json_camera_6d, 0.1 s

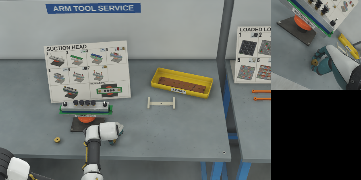R -108 234 1708, 4 71 70, 5 -70 71, 19, tips 15 29 124, 24 63 126, 6 64 125, -10 41 63, -21 39 56. Base. Camera 1379, -5 -71 -70
{"arm": {"position": [-0.108, 0.234, 1.708], "rotation": [-0.998, -0.007, 0.070, 0.054, -0.701, 0.711], "gripper": 0.019, "thumb": [0.015, 0.029, 0.124], "index": [0.024, 0.063, 0.126], "middle": [0.006, 0.064, 0.125], "ring": [-0.010, 0.041, 0.063], "little": [-0.021, 0.039, 0.056]}, "base": [0.000, 0.000, 0.000]}

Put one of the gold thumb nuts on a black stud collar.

{"arm": {"position": [-0.108, 0.231, 1.704], "rotation": [-0.998, -0.007, 0.069, 0.054, -0.701, 0.711], "gripper": 0.005, "thumb": [0.016, 0.043, 0.121], "index": [0.023, 0.055, 0.124], "middle": [0.006, 0.057, 0.122], "ring": [-0.010, 0.041, 0.061], "little": [-0.020, 0.040, 0.054]}, "base": [0.000, 0.000, 0.000]}
